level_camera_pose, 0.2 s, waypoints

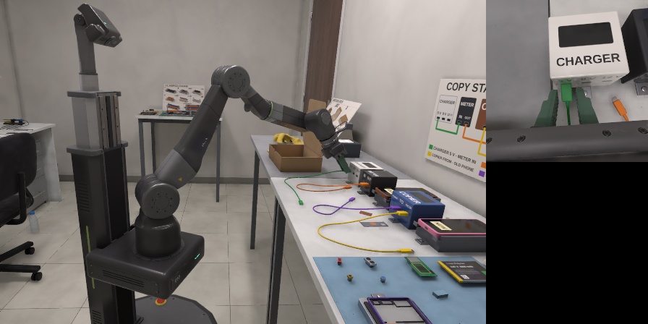R 412 331 1127, 56 82 4, 7 0 -100, 25. Base. Camera 382, 1 27 96, 100 -4 0
R603583532556582504507500400025 B500500500

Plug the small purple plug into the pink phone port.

R603580531556583504507500400025
